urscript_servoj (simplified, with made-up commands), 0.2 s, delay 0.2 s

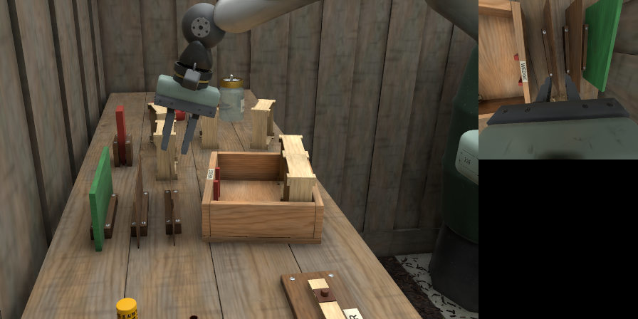R joints -11 55 -23 62 24 52 -103, 766 -9 131, 26 0 -97, 97 -1 26, 27. Torso joints 576. Camera 779 827 437, -15 -92 -37, -99 16 1
servoj([-0.1847, 0.9572, -0.4021, 1.0843, 0.4262, 0.9078, -1.7962])
rq_move(193)
set_torso([0.576])

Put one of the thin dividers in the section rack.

servoj([-0.1830, 0.9851, -0.3958, 1.0725, 0.4235, 0.8883, -1.7996])
